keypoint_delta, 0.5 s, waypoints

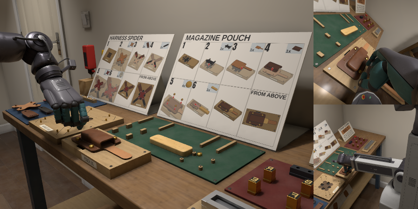R -222 251 687, 0 100 2, 71 1 -70, 9, tips 17 28 104, 18 67 105, 7 36 87, -9 32 78, -18 32 70. Base. Camera 306, -2 28 96, 100 6 0

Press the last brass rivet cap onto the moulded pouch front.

R516490496504500497496499502t500500500i500500500m500500499r500500500l500500501 B501500500
